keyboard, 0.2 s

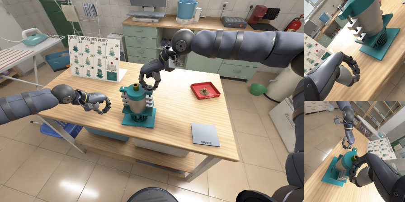R -9 343 397, -1 100 0, -96 -1 30, 20, tips 15 28 124, 24 63 125, 6 64 125, -10 43 56, -22 42 51. L -254 502 392, 0 100 0, -56 0 -83, 20, tips 15 -28 124, 24 -64 125, 7 -64 125, -10 -40 59, -21 -40 54. Base. Head -6 48. Camera 586, 0 74 67, 100 0 0

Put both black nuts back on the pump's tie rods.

R> x15 L> d8 r46 w1 e5 x15 thumb 1 -2 -1 index 0 1 0 middle 0 1 0 little 0 -1 -1
